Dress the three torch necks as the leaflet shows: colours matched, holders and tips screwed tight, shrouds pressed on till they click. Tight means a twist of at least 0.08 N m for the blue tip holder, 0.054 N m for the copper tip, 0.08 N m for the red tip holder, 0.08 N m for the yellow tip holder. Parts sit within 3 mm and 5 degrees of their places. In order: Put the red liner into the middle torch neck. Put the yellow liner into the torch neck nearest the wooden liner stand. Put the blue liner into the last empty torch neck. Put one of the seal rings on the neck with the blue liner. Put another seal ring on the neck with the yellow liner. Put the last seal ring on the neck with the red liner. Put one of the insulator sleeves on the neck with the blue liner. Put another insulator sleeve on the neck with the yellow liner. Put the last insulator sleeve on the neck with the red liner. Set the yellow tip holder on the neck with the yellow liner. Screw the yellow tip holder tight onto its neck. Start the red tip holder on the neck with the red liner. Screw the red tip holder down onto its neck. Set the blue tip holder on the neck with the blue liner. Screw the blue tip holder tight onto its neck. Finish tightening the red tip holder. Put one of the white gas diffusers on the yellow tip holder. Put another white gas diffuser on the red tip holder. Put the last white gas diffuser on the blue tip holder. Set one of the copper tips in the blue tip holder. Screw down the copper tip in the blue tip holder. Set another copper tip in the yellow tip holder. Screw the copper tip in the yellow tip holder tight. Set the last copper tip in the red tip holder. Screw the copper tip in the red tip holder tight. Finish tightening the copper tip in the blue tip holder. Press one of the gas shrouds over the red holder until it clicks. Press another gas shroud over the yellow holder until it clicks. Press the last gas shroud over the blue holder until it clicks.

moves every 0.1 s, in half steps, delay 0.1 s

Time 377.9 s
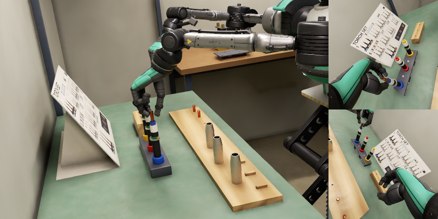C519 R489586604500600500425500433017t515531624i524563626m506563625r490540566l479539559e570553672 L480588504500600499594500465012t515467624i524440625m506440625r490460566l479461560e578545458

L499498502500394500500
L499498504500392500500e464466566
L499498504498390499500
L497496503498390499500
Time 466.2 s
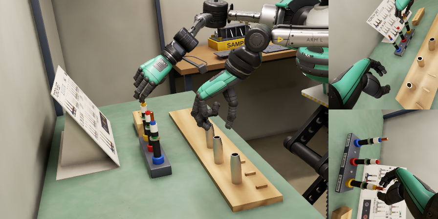C519 R471590548439573532453499412018t515530625i523564625m506564625r490540566l478539559e542542632 L520586462500600500595500470034t515478624i524429625m506429625r490460566l479461559e623546431

hold
hold
R500498500
hold
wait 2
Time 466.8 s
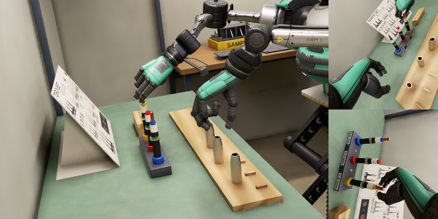C519 R471590548437570533453500411018t515530625i523564625m506564625r490540566l478539559e542543632 L520586462500600500595500470034t515478624i524429625m506429625r490460566l479461559e623546431

R499500502
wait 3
R502502501t500503500i500497500m500497500
R503504499501498498500t500506498i500498499m500497499
R503504499t500502500i500499500m500498500
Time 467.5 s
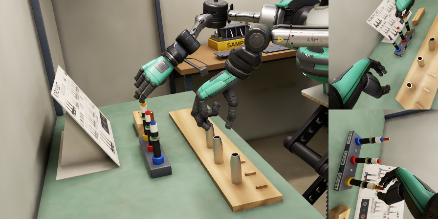C519 R471591549437570533454500411016t515532625i523562625m506562625r490540566l478539559e542543632 L520586462500600500595500470034t515478624i524429625m506429625r490460566l479461559e623546431

R502502501500500500500t500504500i500497500m500496500
Ri500498501
R500500500t500504500i500496500m500495500
Rt500504500i500496500m500495500
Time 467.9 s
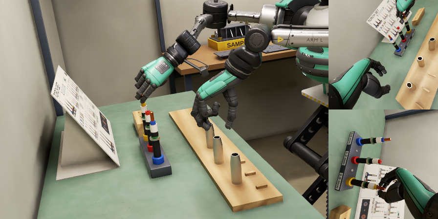C519 R471591549437571533454500411008t515536624i524560625m506558625r490540566l478539559e542543632 L520586462500600500595500470034t515478624i524429625m506429625r490460566l479461559e623546431

Rt500504500i500495500m500495500
Rt500506498i500498499m500497499
Rt502519492i498492496m499492495r500500498l501501498
Rt504531484i497486493m499487491r500500497
R500498500500502500500t504532483i497484493m499485491l501501497
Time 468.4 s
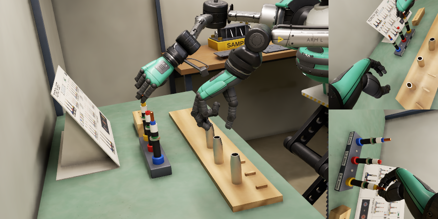C519 R471591549437571533454500411003t515538624i524558625m506555625r490540566l479539559e542543632 L520586462500600500595500470034t515478624i524429625m506429625r490460566l479461559e623546431

R501498498500516500500i497483493r500500497
R500498494500530500500r500500497l500500498
R500500494500538500500l500500498
R500500494502540501500i496484494m496485492r500500497l500500498e490490441
